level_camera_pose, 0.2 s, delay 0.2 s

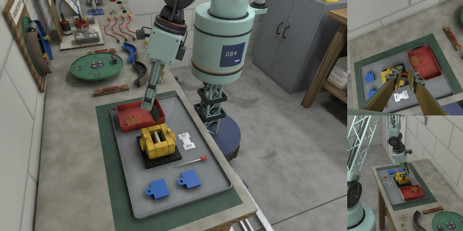R -80 480 595, -29 95 -14, 12 18 98, 21. Base. Camera 637, 0 68 74, 100 -1 0
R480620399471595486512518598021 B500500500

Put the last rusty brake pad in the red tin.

R477623407496598479534521592000
